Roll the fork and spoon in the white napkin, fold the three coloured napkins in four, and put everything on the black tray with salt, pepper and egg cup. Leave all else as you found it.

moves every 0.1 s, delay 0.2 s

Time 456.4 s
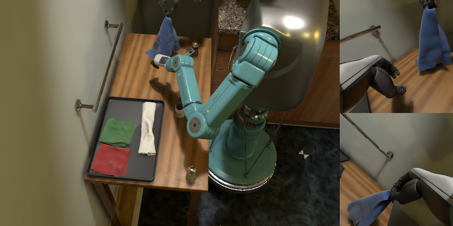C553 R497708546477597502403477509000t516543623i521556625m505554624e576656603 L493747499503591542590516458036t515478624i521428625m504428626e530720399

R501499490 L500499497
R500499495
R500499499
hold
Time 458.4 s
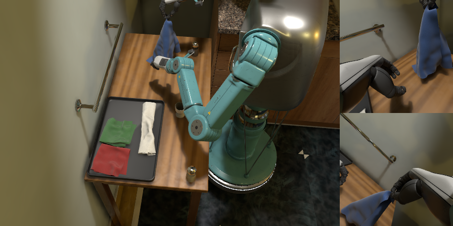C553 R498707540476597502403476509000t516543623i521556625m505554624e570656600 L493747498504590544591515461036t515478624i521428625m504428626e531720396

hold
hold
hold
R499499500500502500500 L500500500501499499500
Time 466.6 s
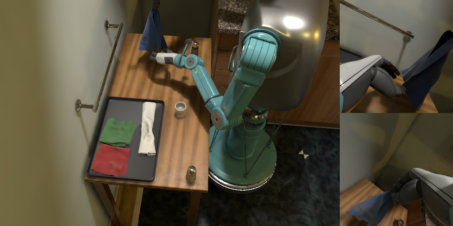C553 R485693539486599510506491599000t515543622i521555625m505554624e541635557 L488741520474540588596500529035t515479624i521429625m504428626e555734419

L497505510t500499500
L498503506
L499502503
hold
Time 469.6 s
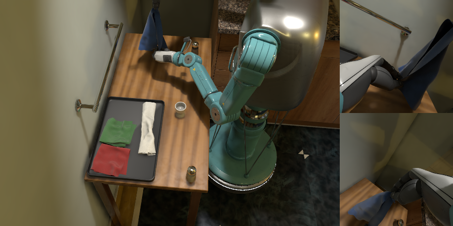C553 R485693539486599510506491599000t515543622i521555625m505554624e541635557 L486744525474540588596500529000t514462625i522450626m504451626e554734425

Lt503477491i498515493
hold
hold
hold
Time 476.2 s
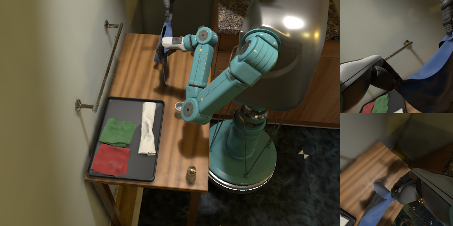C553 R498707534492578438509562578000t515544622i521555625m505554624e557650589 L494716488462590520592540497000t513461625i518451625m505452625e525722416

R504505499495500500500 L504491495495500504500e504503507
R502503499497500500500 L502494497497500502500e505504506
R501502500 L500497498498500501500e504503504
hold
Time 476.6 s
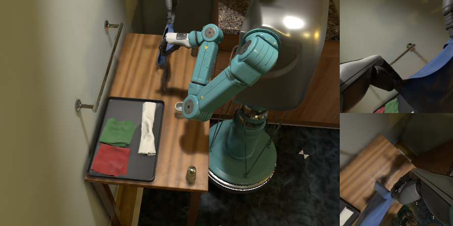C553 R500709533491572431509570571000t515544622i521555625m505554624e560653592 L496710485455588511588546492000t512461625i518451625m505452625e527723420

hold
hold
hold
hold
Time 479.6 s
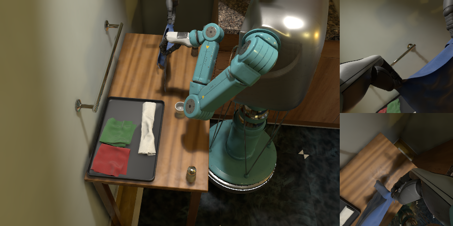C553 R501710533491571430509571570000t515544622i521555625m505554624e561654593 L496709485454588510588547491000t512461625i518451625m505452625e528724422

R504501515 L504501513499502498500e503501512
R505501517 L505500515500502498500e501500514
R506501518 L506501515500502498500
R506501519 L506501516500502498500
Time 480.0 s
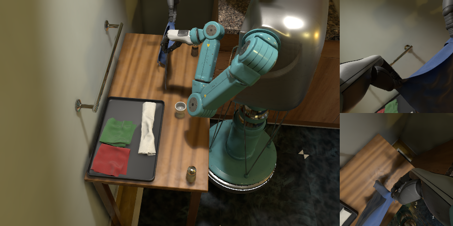C553 R502710538491571430509571570000t515544622i521555625m505554624e564654595 L497710489456589510589545489000t512461625i518451625m505452625e531726427

R506501519 L506501517500503498500
R506502519 L506501517500503498500
R507502518 L507502516500502497500
R507502518 L507502517500502497500
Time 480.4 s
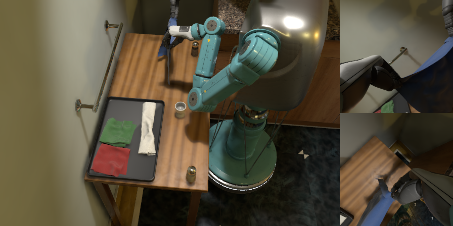C553 R505710546491571430509571570000t515544622i521555625m505554624e569655599 L500710496459591511590542486000t512461625i518451625m505452625e532725433

R507503519 L507503517499503498500
R507504519 L507503517499503498500
R508504518 L507504517500503498500
R508503516e512499506 L507504517500502498500e501497511
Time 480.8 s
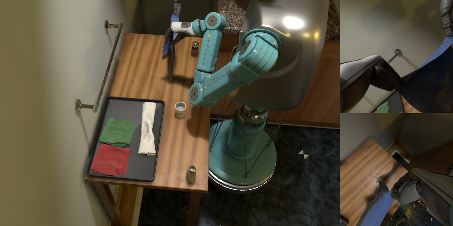C553 R507711554491571430509571570000t515544622i521555625m505554624e575656603 L503711503463592512591539483000t513461625i518451625m505452625e534725439

R507503515e511498505 L507503515500502498500e495494509
R505503513 L505502512500502498500e492493507
R504502510 L504502509500502498500e494495505
R503502507 L502502506e496496504
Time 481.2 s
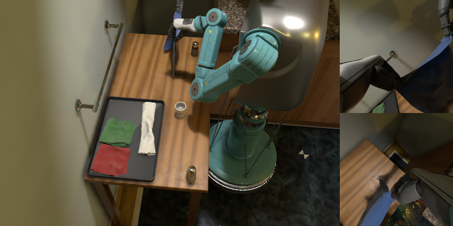C553 R511713560491571430509571570000t515544622i521555625m505554624e580656605 L506713510466593513591536480000t513461625i518451625m505452625e534724444

R502501504 L501501504e498498502
Le499499501
R500500501
hold
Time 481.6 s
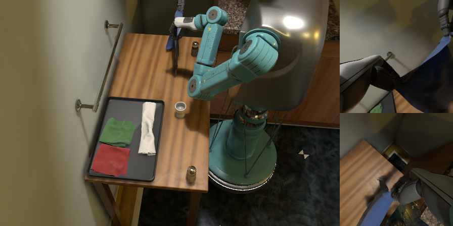C553 R512714564491571430509571570000t515544622i521555625m505554624e582656606 L507713513468594513591535478000t513461625i518451625m505452625e532722445

hold
hold
hold
L501500500
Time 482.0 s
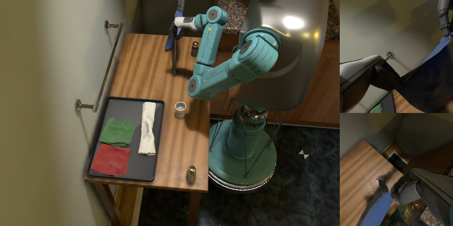C553 R512714564491571430509571570000t515544622i521555625m505554624e582656606 L507713513468594513591535478000t513461625i518451625m505452625e532722445

hold
hold
hold
hold
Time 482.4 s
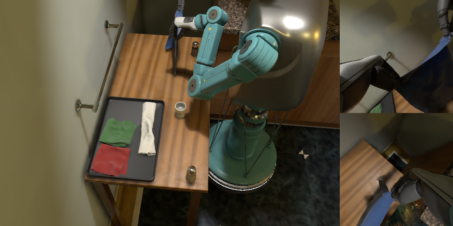C553 R512714564491571430509571570000t515544622i521555625m505554624e582656606 L508713513468594513591535478000t513461625i518451625m505452625e532722446

hold
hold
hold
hold
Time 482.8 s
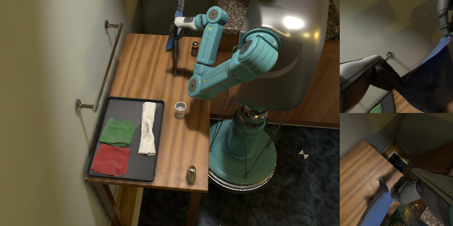C553 R512714564491571430509571570000t515544622i521555625m505554624e582656606 L508713513468594513591535478000t513461625i518451625m505452625e532722446

hold
R499501499 L499501499
R499502497 L499502497
R498504495 L498505495
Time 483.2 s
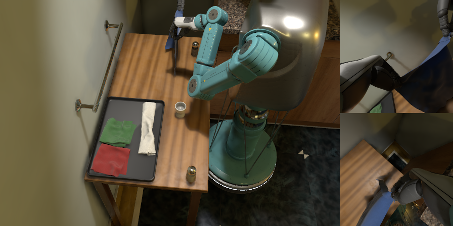C553 R512714564491571430509571570000t515544622i521555625m505554624e582656606 L508713513468594513591535478000t513461625i518451625m505452625e532722445

R498506493 L498506493
R497508492 L497508490499500499500
R497509490 L496508489
R497508489 L495508488
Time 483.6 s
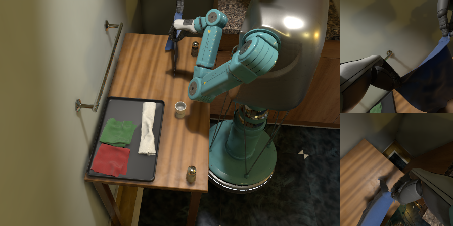C553 R511716561491571430509571570000t515544622i521555625m505554624e581657606 L507715511468594513591534478000t513461625i518451625m505452625e532723443

R496507488 L496507488500499500500
R495505487 L496506487
R495505487 L495505487499499501500
R495504487 L494504486499498501500
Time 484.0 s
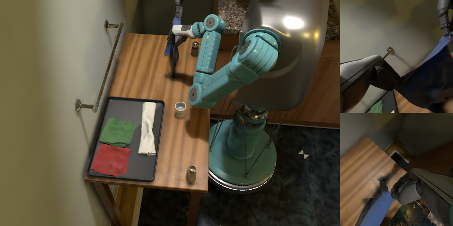C553 R509719556491571430509571570000t515544622i521555625m505554624e578658604 L505719506468594513592534479000t513461625i518451625m505452625e532725437

R495504487 L495504486499498500500
R495504487 L495505487e497500486
R495505487 L495505487499499500500
R494505487 L494504487499498500500
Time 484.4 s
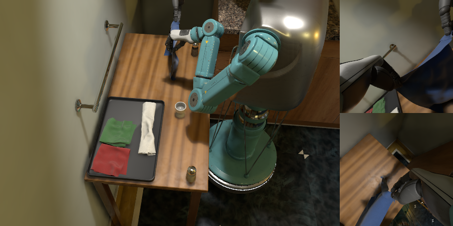C553 R507721551491571430509571570000t515544622i521555625m505554624e573659602 L503721500468594511592534480000t513461625i518451625m505452625e532726432

R494505488 L494505487499498500500
R494505488 L493505488499498500500e506503490
R493505488 L493505488498497500500e511506492
R493505488 L493505488e511505492
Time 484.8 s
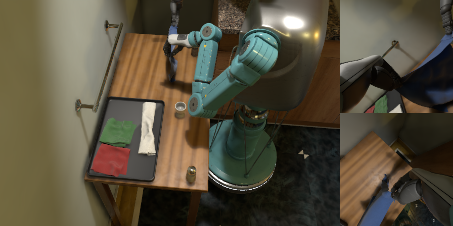C553 R505723546491571430509571570000t515544622i521555625m505554624e569660599 L500723495467594509592534482000t513461625i518451625m505452625e532726426

R493505489 L493506489499498501500e511505491
R492506489 L492506489499497501500e510505492
R492506489 L492506489e509504493
R492507490 L492507490499498500500
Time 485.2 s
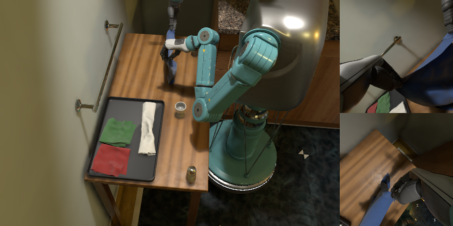C553 R502725541491571430509571570000t515544622i521555625m505554624e565662596 L497725490467594506593534485000t513461625i518451625m505452625e536728422

R491507491 L491507490499498500500
R491508492e490501491 L490508492500497500500
R490508493 L490508492
R491507494 L492508493500498500500
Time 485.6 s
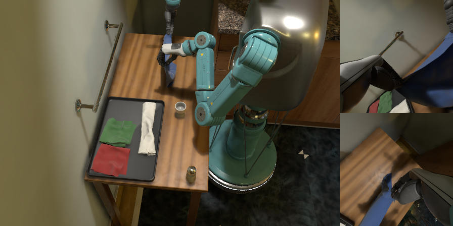C553 R498728536491571430509571570000t515544622i521555625m505554624e560663593 L494728485467594504593534487000t513461625i518451625m505452625e539729419

R493506494 L493507494500498500500
R495504496500500500500 L495504496
R497503497 L497502497
L498501499
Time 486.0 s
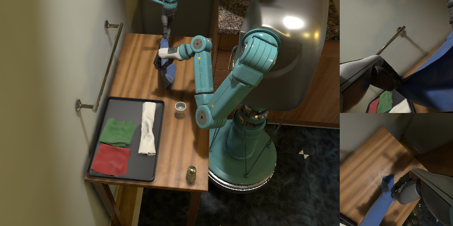C553 R495731534491571430509571570000t515544622i521555625m505554624e557664589 L490731483467594504594534491000t513461625i518451625m505452625e539729415

hold
L500500500
hold
hold
hold
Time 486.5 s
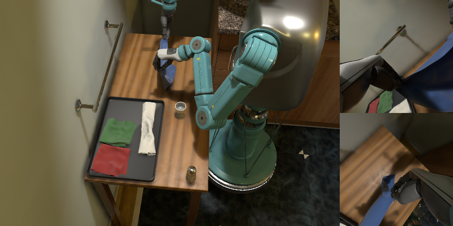C553 R494731533491571430509571570000t515544622i521555625m505554624e556665588 L490731482466594504594534490000t513461625i518451625m505452625e539729415

R498500501 L499500501
R496500502 L497500502
R494500504 L494500503
R492500505 L491501504499499499500
R489501506 L489501505
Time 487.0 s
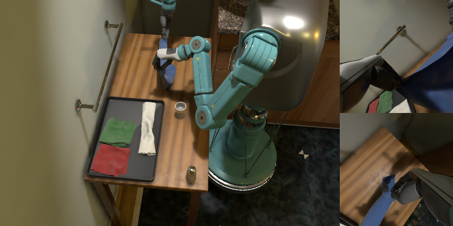C553 R493731534491571430509571570000t515544622i521555625m505554624e556665588 L489731483466594504594534490000t513461625i518451625m505452625e539729415

R488501507 L488500506500500499500
R488501507 L487500507500500499500
R487500507 L487501507500500498500
R486501507 L487502506
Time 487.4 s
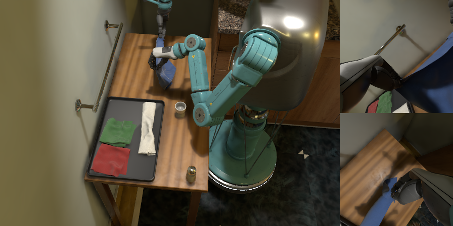C553 R489732536491571430509571570000t515544622i521555625m505554624e554666587 L484731485468595503594532491000t513461625i518451625m505452625e537728418

R486502506 L486502505500500499500
R487503505 L486503504
R487504505 L486503504500500499500e491496503
R486504505 L486503504e491495503
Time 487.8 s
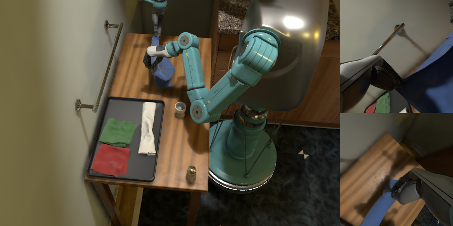C553 R483732539491571430509571570000t515544622i521555625m505554624e552667584 L479732488470595502595530491000t513461625i518451625m505452625e534727421

R486504505 L487504504500500499500
R488503504 L488503504500500499500
R490503503 L490503503500500499500
R492502502 L492502502
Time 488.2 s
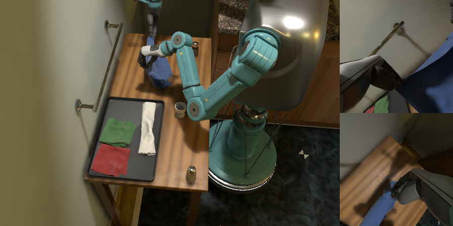C553 R478734541491571430509571570000t515544622i521555625m505554624e549668579 L473734490471596502595529491000t513461625i518451625m505452625e531726423

R495501502 L495501501
hold
hold
hold
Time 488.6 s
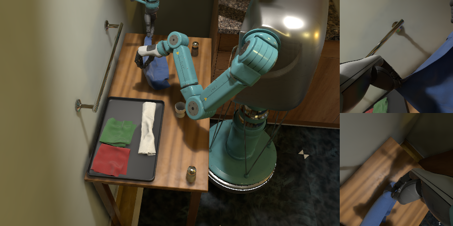C553 R475735542491571430509571570000t515544622i521555625m505554624e547669576 L470735491472596502596528491000t513461625i518451625m505452625e530725424

hold
R499500502 L499500501
R499499504 L498499503500500499500
R498499507 L498498506
R497498510 L497498509
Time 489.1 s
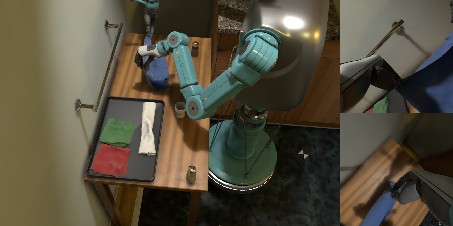C553 R475735542491571430509571570000t515544622i521555625m505554624e547669576 L470734491472596502596528491000t513461625i518451625m505452625e530725424

R497498511 L496498512
R496497513 L495498513
R495498514 L495498513
R494499513 L494499513
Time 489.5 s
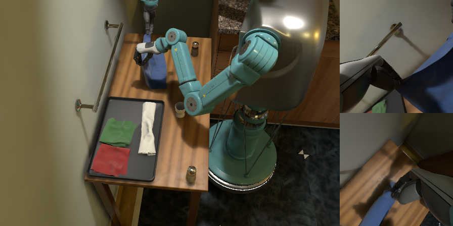C553 R473734546491571430509571570000t515544622i521555625m505554624e547669576 L469734495473596502596527491000t513461625i518451625m505452625e529724428

R494500513 L494500513
R493501513 L493501512
R493501511 L494501511
R494501510 L494501509
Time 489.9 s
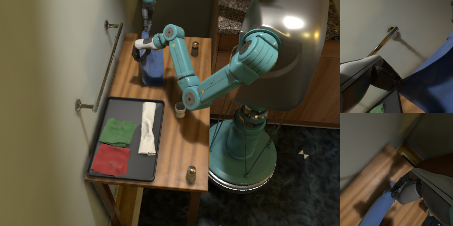C553 R471733552491571430509571570000t515544622i521555625m505554624e546669575 L466734501473596502596527491000t513461625i518451625m505452625e527722433

R496501507 L496501507
R498501505 L497500505
hold
hold
